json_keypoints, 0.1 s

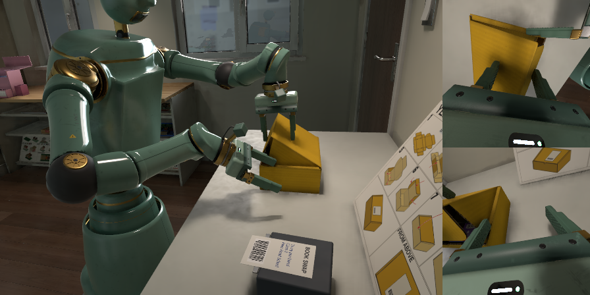R 599 -182 84, 85 22 -48, 19 -97 -11, 110. L 602 -54 138, 7 -1 -100, -100 0 -7, 65. Base. Camera 673 -885 440, -26 89 -37, 96 26 -6
{"right": {"points": [497.1, -208.9, 140.7, 586.7, -119.0, 90.9, 611.7, -245.5, 76.4]}, "left": {"points": [593.7, -52.9, 258.2, 559.7, -54.3, 135.4, 644.9, -54.4, 141.6]}, "base": [0.0, 0.0, 0.000]}

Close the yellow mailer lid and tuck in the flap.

{"right": {"points": [498.4, -206.9, 134.2, 586.9, -118.4, 80.0, 612.1, -245.5, 69.4]}, "left": {"points": [596.6, -52.2, 254.7, 563.7, -53.5, 131.8, 647.9, -53.7, 138.3]}, "base": [0.0, -0.1, 0.000]}
